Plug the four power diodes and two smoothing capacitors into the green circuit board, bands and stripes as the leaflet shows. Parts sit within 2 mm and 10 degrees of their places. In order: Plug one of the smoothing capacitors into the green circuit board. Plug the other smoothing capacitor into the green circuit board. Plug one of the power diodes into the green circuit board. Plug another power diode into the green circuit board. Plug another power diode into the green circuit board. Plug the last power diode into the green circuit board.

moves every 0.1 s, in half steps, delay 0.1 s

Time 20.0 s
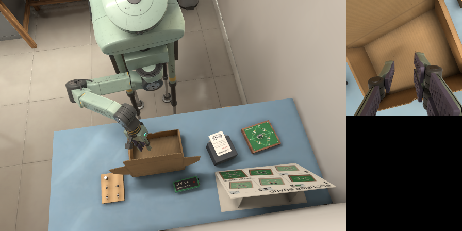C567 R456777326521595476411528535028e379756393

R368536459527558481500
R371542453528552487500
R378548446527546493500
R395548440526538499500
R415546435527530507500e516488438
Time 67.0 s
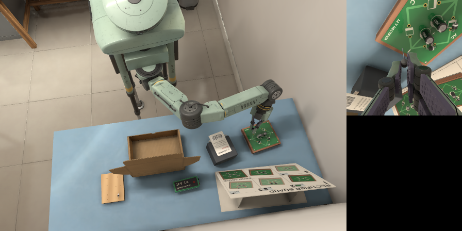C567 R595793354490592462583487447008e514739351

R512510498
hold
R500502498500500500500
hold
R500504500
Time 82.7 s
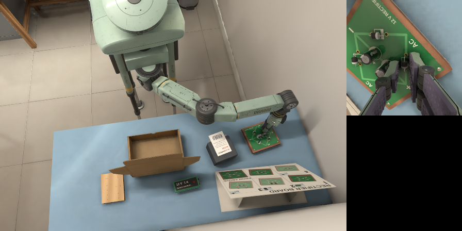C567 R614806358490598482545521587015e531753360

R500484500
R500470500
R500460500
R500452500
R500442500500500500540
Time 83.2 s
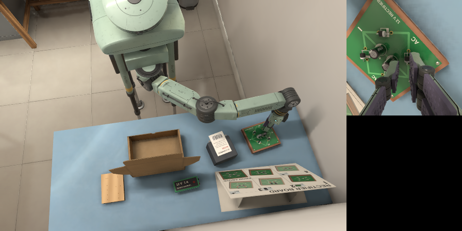C567 R614800358491598482545520587015e531750361

R500430500500500500540
R502420500500500500540
R500424502500500500537
R500434500
R500454500
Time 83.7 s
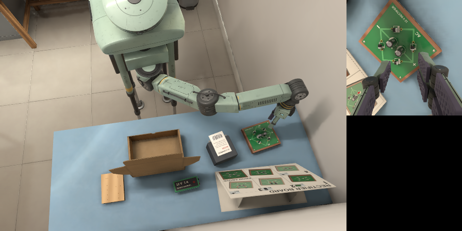C567 R614781358491598482545520587044e532742366

R500472500
R500488500
hold
hold
hold
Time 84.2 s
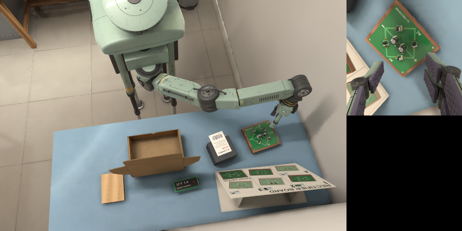C567 R614776358491598482545520587060e533739369

hold
R500500500
hold
hold
hold
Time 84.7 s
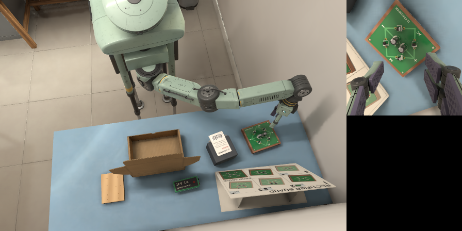C567 R614776358491598482545520587060e533739369

done
